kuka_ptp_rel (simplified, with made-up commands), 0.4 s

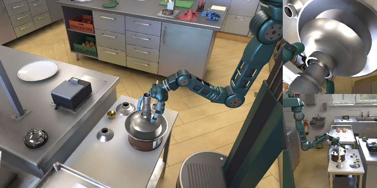R joints 1 -1 118 5 -58 -156, 505 56 168, 35 35 -87, -92 30 -25, 127, tips 0 -58 152, 89 51 143, -48 28 153. Torso joints 730. Base. Camera 503 794 881, 5 -78 -62, -100 -7 2

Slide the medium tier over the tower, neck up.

PTP_REL {A1 2.42, A2 0.91, A3 8.63, A4 -0.29, A5 -10.34, A6 0.26}
GRIP(97.0)
SET_thumb({thumb_x 0.0, thumb_y 5.5, thumb_z -0.1})
SET_index({index_x -13.9, index_y -7.6, index_z 0.0})
SET_middle({middle_x 6.0, middle_y -3.6, middle_z 0.0})
